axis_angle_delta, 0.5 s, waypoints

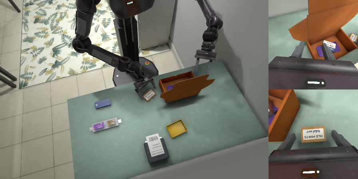R 482 -99 42, 55 16 -82, 29 -96 0, 110. L 553 229 179, 62 -50 -60, -64 -77 -1, 54. Base. Camera 889 -330 1070, -41 14 -90, 43 90 -6

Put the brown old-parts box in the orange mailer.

right position: 0.9 0.2 -2.3; rotation: 0.51 0.22 0.83 0.7; gripper: 9.6
left position: 0.0 0.0 0.0
base: 0.0 0.0 0.0
